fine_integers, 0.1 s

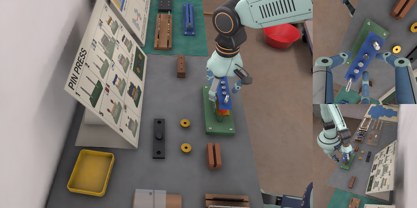R 383 -155 107, -7 -1 -100, 94 34 -7, 63, tips 0 -43 147, 32 21 146, -31 21 145. Base. Camera 356 408 689, 25 -58 -78, -92 -39 0
38268,-15477,10727,-17698,-25323,785,6333,0,-4346,14651,3159,2096,14564,-3148,2060,14541,0,0,0

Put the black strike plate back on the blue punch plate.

38276,-15480,10741,-17700,-25325,782,6595,0,-4154,14674,3543,2113,14645,-3546,2028,14630,0,0,0
